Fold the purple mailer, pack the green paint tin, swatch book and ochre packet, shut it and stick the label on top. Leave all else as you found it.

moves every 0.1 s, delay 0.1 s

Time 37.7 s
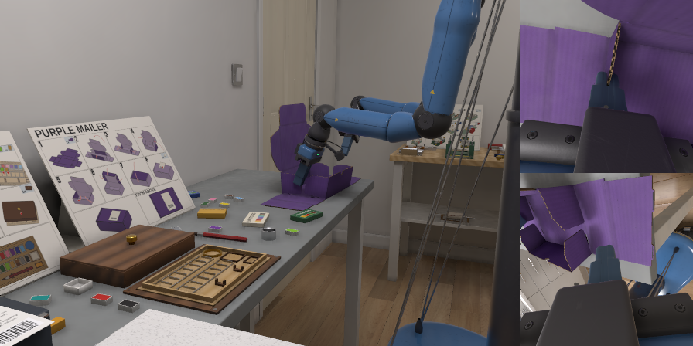C510 R585563702466576445537565567000e654515671 L534573620469593520550498587002e616518560

R510533517496498499500 L498502498507500496500
R502541503 L499502497507500496500
R500528498 L499502497507499496500
R499509497 L499502498506499496500
R493500489
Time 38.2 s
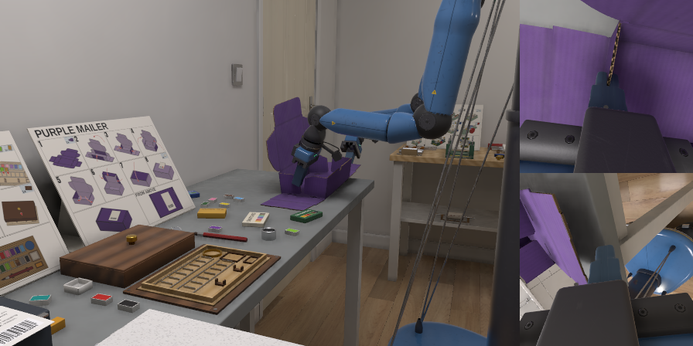C510 R587577706468574441536567565000e651513677 L533573619475591532549484586002e616518558

R489497480 L500501499501500499500
R491487483501502501500 L501501500501500499500
R494477490502503503500 L501501500500500499500
R494473488504503503500 L502502501497500501500
R491473484505504502530 L502502502494500503500
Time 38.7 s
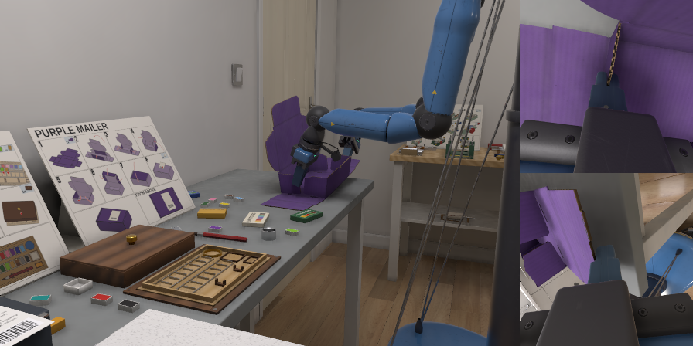C510 R583569697464576446536565566000e655516668 L533573619474592530549485586002e616518559

R490477482506505503500 L503502503493500503500
R489481481507506504540 L502502503493500503500
R488485479507506504540 L502502503494501503500
R486489477507505504540 L502502502495501502500
R484493473506505505540
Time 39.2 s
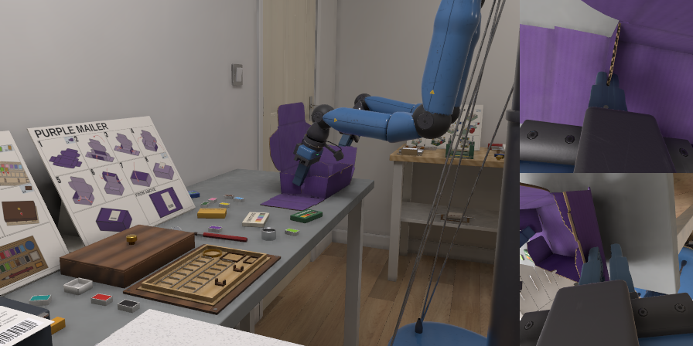C510 R577559686454579460540558571028e663518657 L534573620468593519549500587002e616518560

R484495472505505505540
R490498482503503504528
R496499494
hold
hold
